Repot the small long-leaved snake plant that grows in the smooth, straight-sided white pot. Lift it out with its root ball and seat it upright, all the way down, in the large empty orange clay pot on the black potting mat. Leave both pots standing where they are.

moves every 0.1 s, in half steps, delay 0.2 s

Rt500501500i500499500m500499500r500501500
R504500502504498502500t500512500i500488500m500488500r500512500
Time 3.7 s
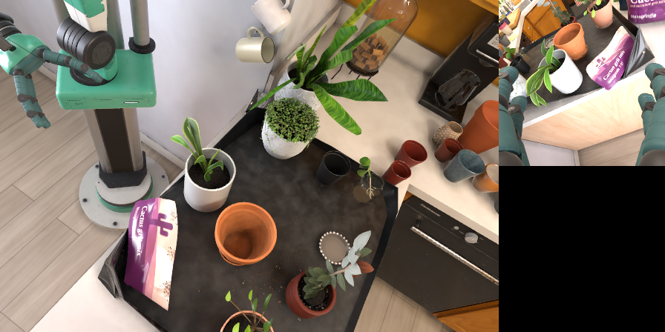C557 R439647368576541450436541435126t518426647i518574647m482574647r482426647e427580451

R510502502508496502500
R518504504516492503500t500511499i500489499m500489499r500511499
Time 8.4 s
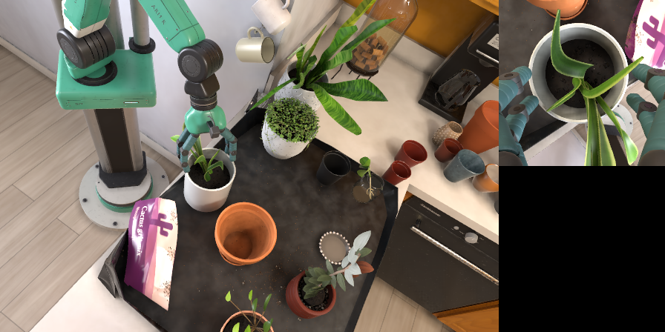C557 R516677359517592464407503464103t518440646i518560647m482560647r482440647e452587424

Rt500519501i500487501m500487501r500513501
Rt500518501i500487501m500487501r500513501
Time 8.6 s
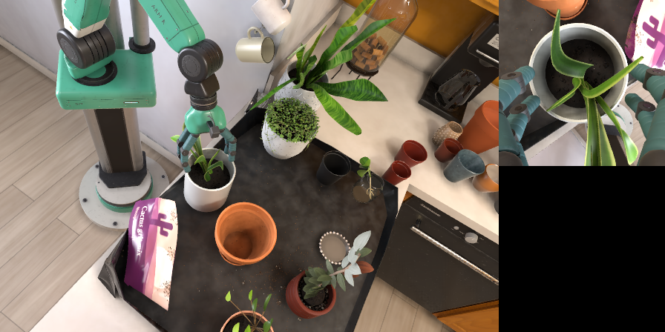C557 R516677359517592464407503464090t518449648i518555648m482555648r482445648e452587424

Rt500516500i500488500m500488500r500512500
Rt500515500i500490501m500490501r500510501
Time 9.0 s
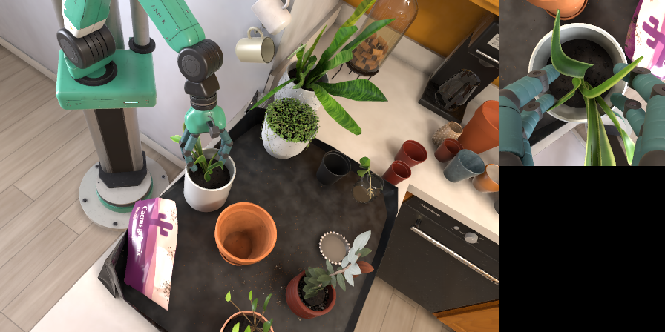C557 R516677359517592464407503464051t518472649i518539649m482539649r482461649e452587424

Rt500514498i500490500m500491500r500509500
Rt500516497m500490500r500510500
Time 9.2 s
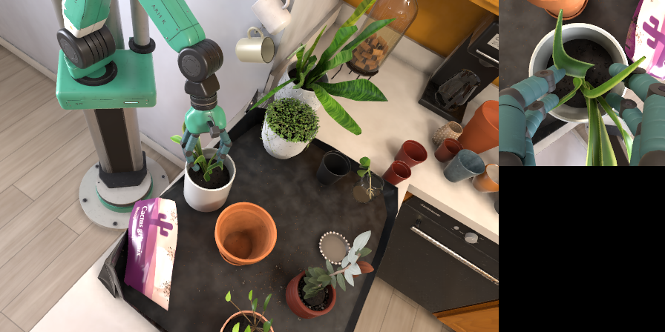C557 R516677359517592464407503464044t518476649i518537649m482535649r482465649e452587424

Rr500510500
Ri500488499
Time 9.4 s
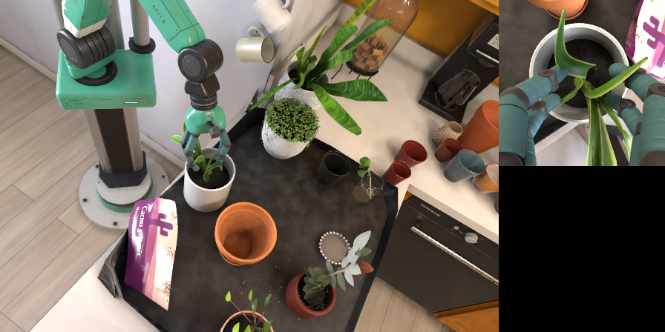C557 R516677359517592464407504464042t518479650i518537649m482535649r482467649e452587424

Rr500508499
hold
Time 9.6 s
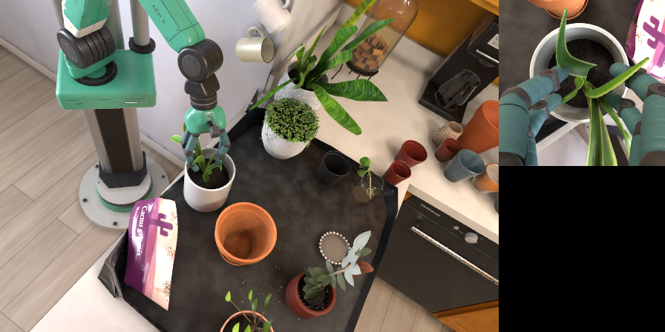C557 R516677359517592464407504464042t518480650i518538650m482535650r482468650e452587424

hold
hold
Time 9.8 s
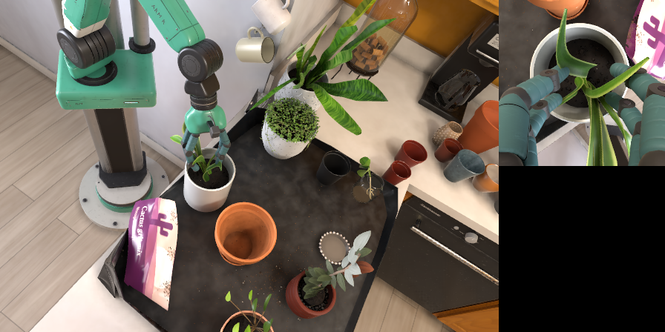C557 R516677359517592464407504464042t518480650i518538650m482535650r482468650e452587424

R498490499
R498478499
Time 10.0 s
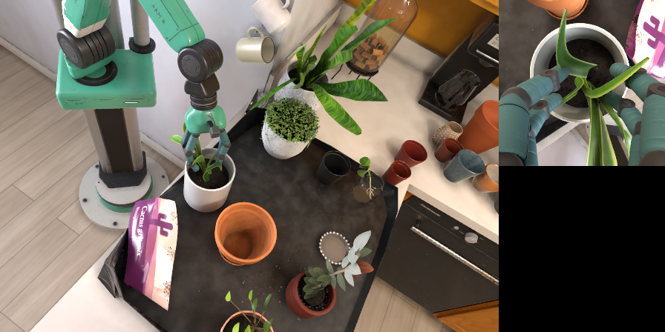C557 R516677359517592464407504464042t518480650i518538650m482535650r482468650e452587424

R500456500
R500434500
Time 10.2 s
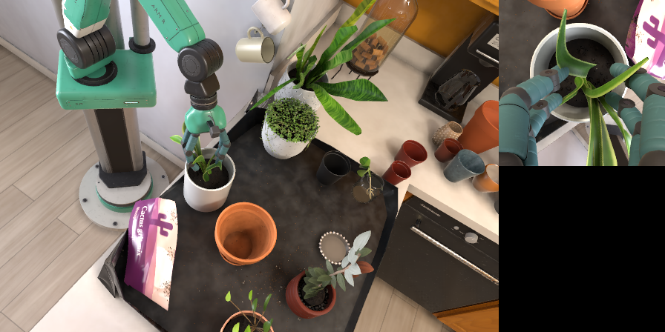C557 R516677359517592465407504464042t518479650i518538650m482535650r482468650e452587424

R501410503
R501394503
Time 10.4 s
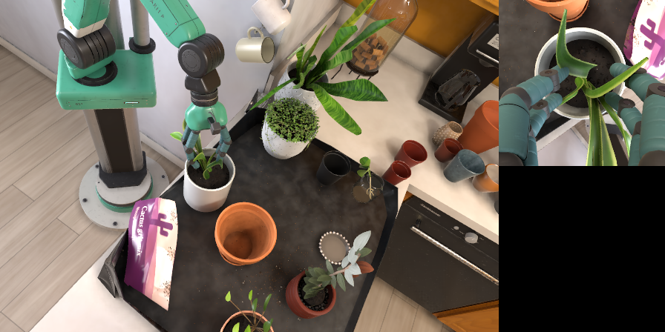C557 R516672359517592465407504464042t518479650i518538650m482535650r482468650e451587425

R501386503
R504386500
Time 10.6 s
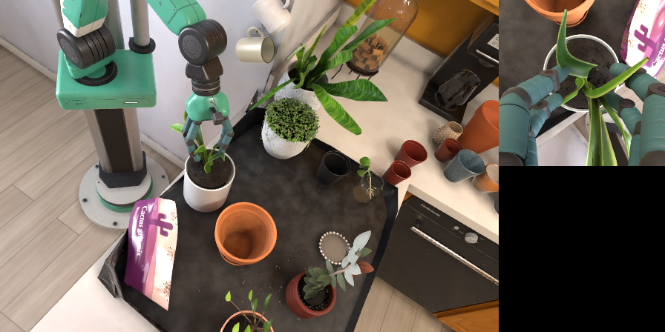C557 R517663359517592465407504464042t518480650i518538650m482535650r482469650e449586426

R511390490500498500500
R519398473498494499500
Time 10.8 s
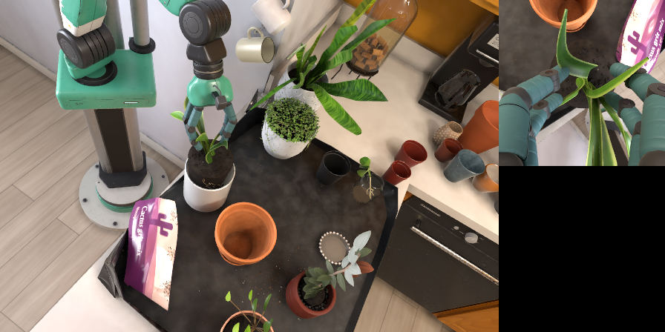C557 R517651359517592465407504464042t518480650i518538650m482535650r482469650e447585428

R533426447497488497500
R546458422495482496500
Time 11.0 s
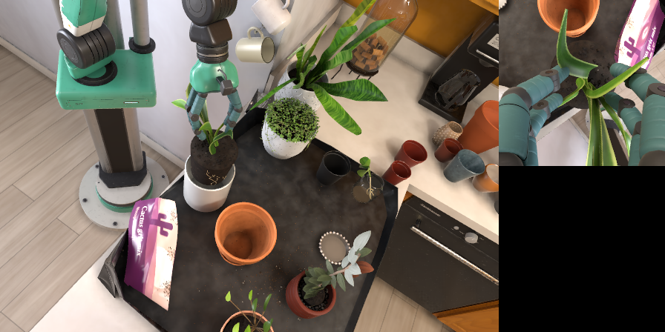C557 R518640358517592465407504463042t518480650i518538650m482535650r482469650e448585428

R556488407496476494500
R557504403494474493500
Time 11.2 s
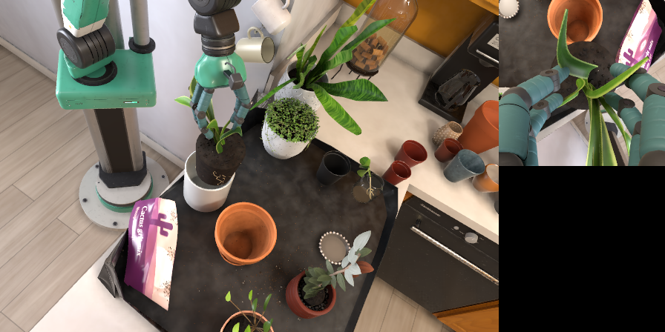C557 R522634352520591465409504459042t518480650i518538650m482535650r482469650e451586424

R554512406494478493500
R554512410494482495500
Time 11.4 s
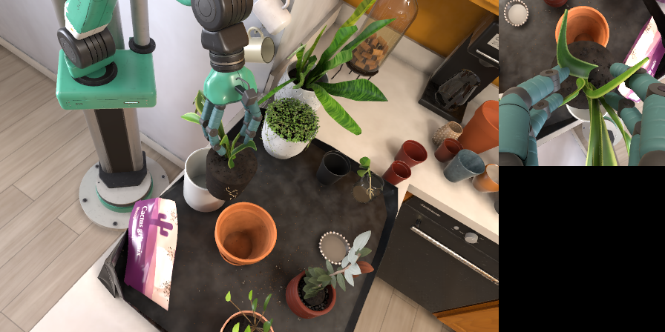C557 R528633342525591466413505451042t518480650i518538649m482535650r482469650e457591416

R549516421495490496500
R540520437
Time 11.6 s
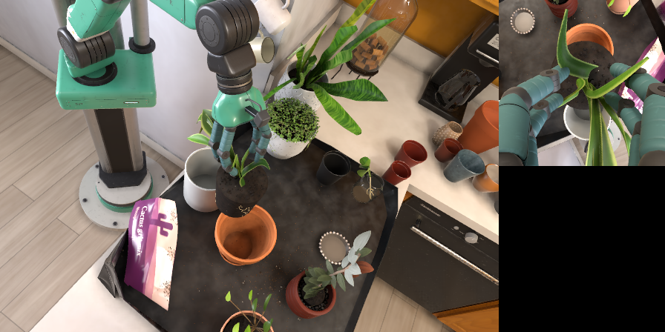C557 R533635332529590467417506444042t518480650i518538649m482535650r482469650e462597408

R523520460
R511518481
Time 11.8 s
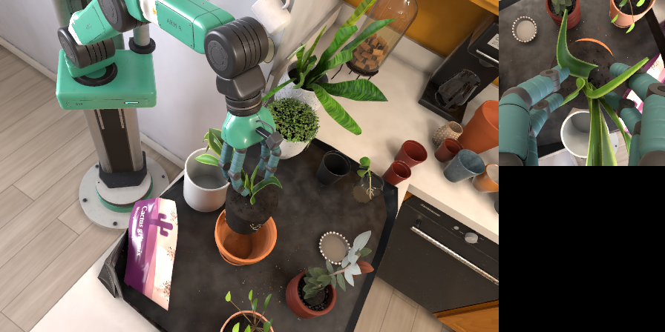C557 R538638325531589467419506442042t518480650i518538649m482535650r482469650e469605399

R504508495
hold
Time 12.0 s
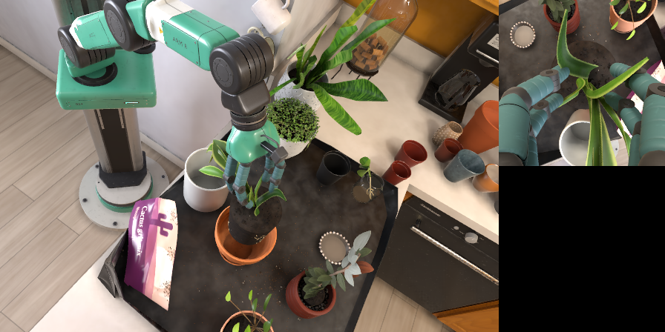C557 R540640321531589467419506442042t518480650i518538649m482535650r482469650e473611394

hold
hold
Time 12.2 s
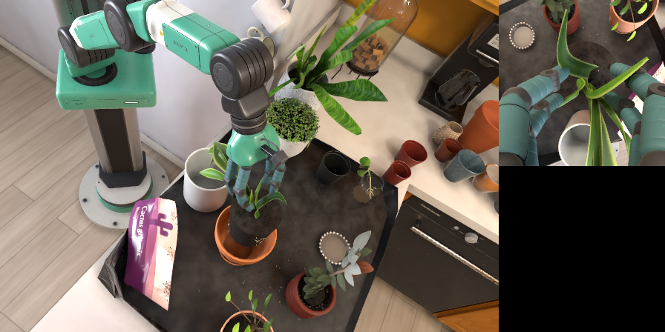C557 R540641320531589466419506442042t518480650i518538649m482535650r482469650e473612394

hold
hold
hold
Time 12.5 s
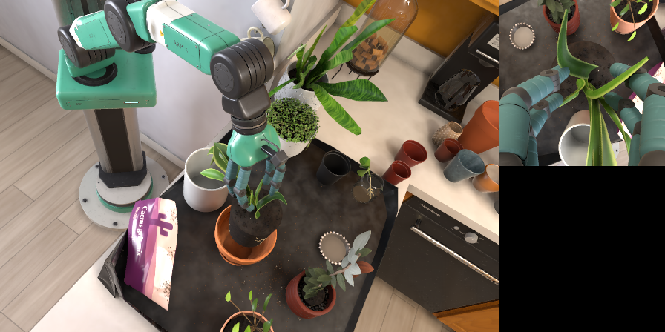C557 R541641320531589466419506442042t518480650i518538649m482535650r482469650e473612394

hold
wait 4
R498508499500498500500
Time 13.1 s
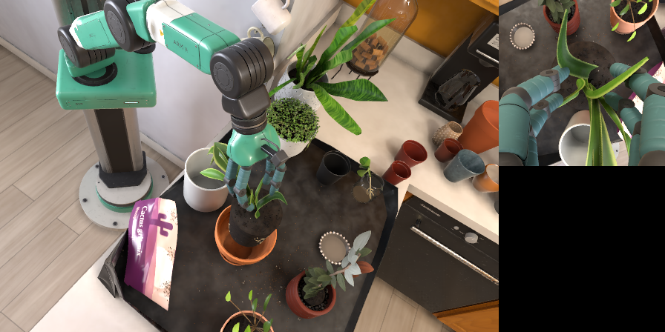C557 R541641320531589466419506442042t518480650i518538649m482535650r482469650e473612394

R498522499500494500500
R499542497500486500500
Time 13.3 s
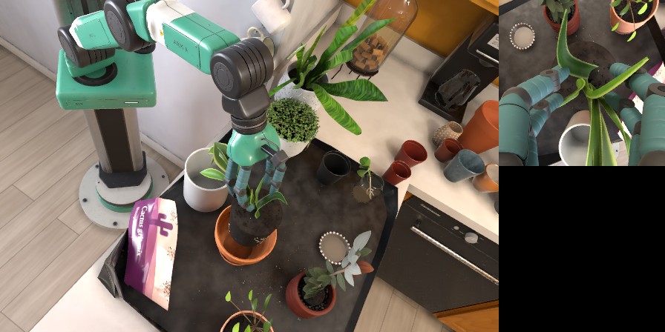C557 R541641320531589466419506442042t518480650i518538649m482535650r482469650e473612394

R497554497500476500500
R497564497499466502500
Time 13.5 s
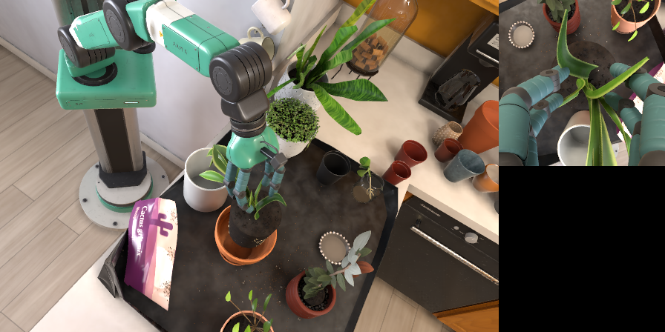C557 R541644320531589467420506441042t518480650i518538649m482535650r482469650e472611394

R496564494499464502500
R498558495500468500500
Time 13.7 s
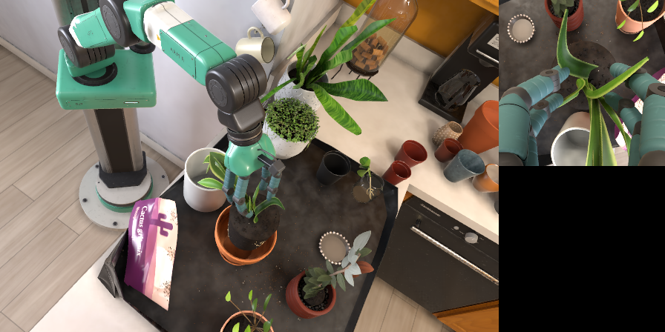C557 R541649320534589470425506435042t518480650i518538649m482535650r482469650e470610394

R499552497500476500500
R498544499500484500500
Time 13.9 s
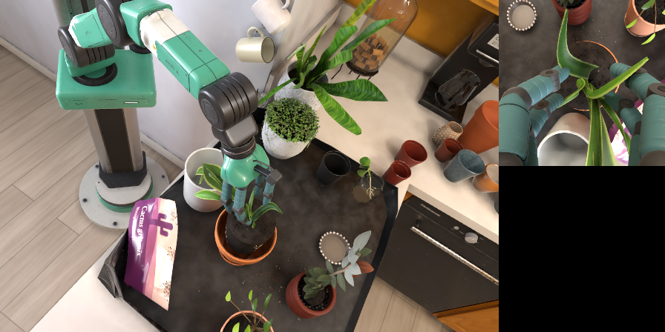C557 R541656319536589474434505425042t518480650i518538649m482534650r482469650e469610393

R498536499
R498528499
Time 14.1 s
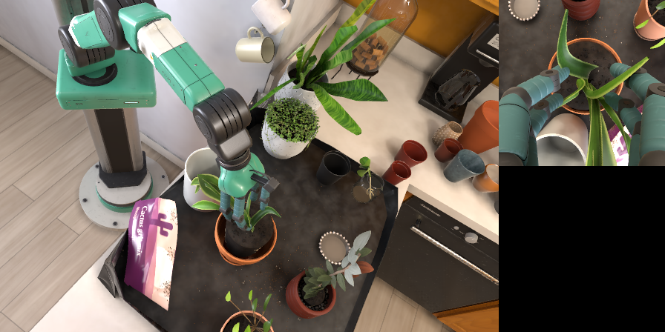C557 R541662319539590478441506419042t518480650i518538649m482535650r482469650e469610392

R498520499
R500514500
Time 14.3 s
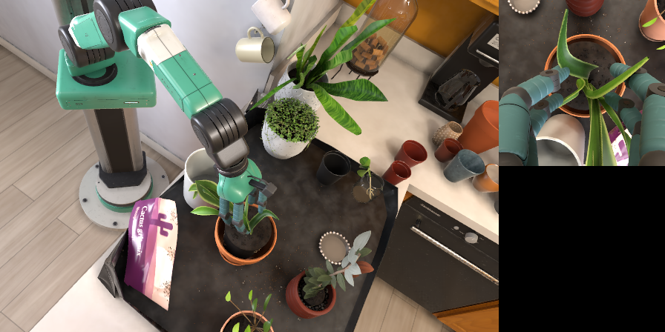C557 R541667319539590479444506418042t518480650i518538649m482534650r482469650e468611391

R500508500
hold
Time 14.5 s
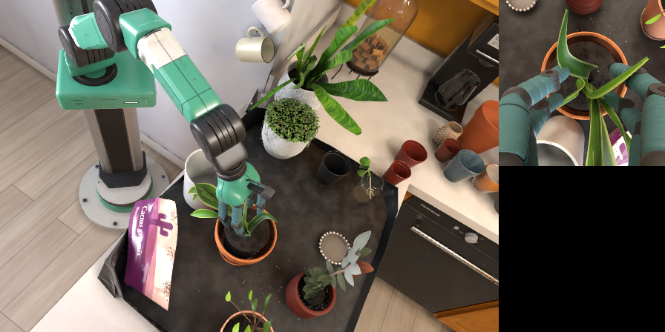C557 R540669319539590479444506418042t518480650i518538649m482534650r482470650e468611391

hold
hold
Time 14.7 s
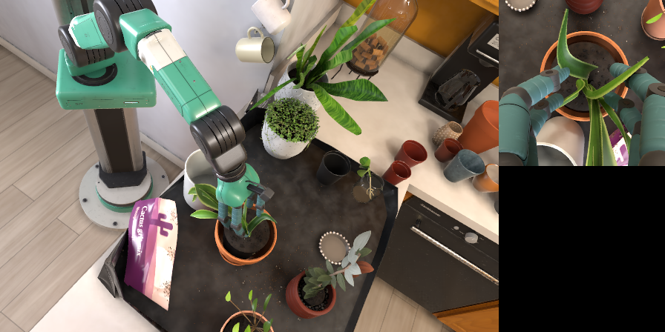C557 R541670319539589479444506418041t518480650i518538649m482534650r482470650e469611391

hold
hold
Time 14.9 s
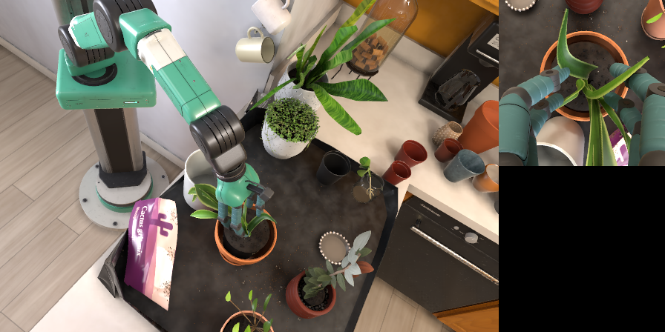C557 R540670319539589479444506418041t518480650i518537649m482534650r482470650e468611391

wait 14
Rt500502499i500504500m500507500r500495500
Rt500487500i500513500m500513500r500487501
Rt500479502i500513500m500514500r500487501
Rt500479501i500514499m500514499r500486500
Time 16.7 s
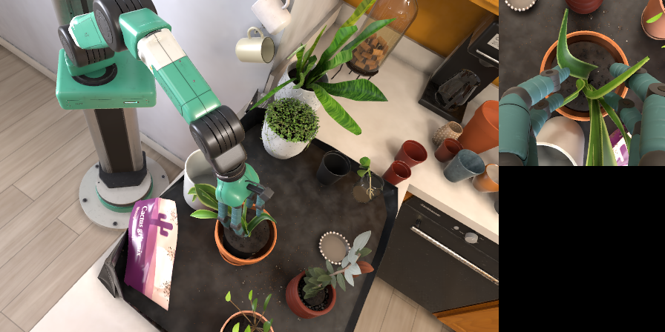C557 R540670319539589479444506418042t518480650i518538649m482535650r482470650e468611391

R500502500t500479499i500514498m500514498r500486499
Rt500482498i500511498m500511498r500488499
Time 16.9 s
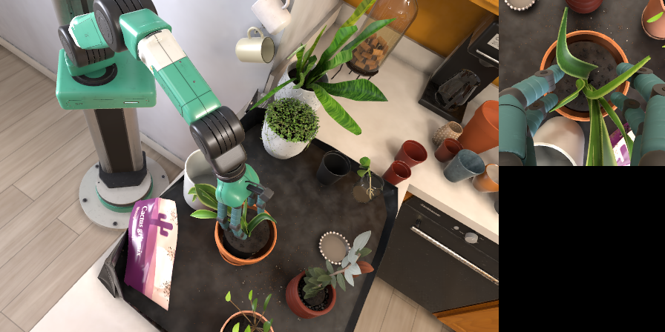C557 R540671319539590479444506418061t518470651i518547650m482544650r482460651e469611391

Rt500483497i500507498m500509498r500490498
Rt501486496m500505498r500492498
